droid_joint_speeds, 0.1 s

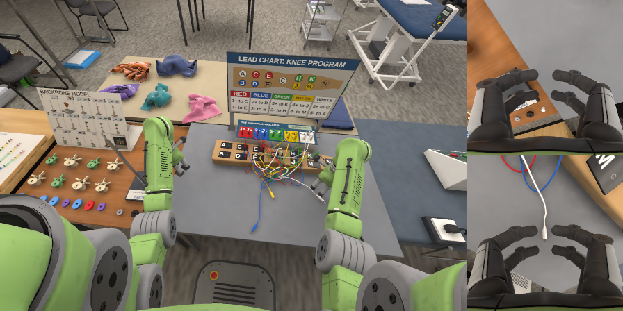R joints 17 -19 76 42 43 -122 70, 482 -311 833, 0 0 -100, 72 -70 1, 19, tips 19 -18 130, 18 17 131, -18 18 131, -18 -18 131. L joints 14 -6 49 67 125 141 173, 495 302 841, 0 -1 -100, -48 -88 1, 19, tips 19 17 130, 18 -18 130, -18 -18 131, -18 18 130. Torso joints 705. Base. Camera 108 16 1541, 57 6 -82, 11 -99 1

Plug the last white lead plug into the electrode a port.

[0.05, 0.02, -0.02, -0.01, 0.01, 0.01, -0.05, 0.85, 0.000, 0.000, 0.000, 0.000, 0.000, 0.000, 0.000, 0.000, 0.000, 0.000, 0.000, 0.000, -0.05, -0.03, 0.03, 0.02, -0.04, 0.03, 0.02, 0.85, 0.000, 0.000, 0.000, 0.000, 0.000, 0.000, 0.000, 0.000, 0.000, 0.000, 0.000, 0.000, 0.000, 0.000, 0.000, 0.00]
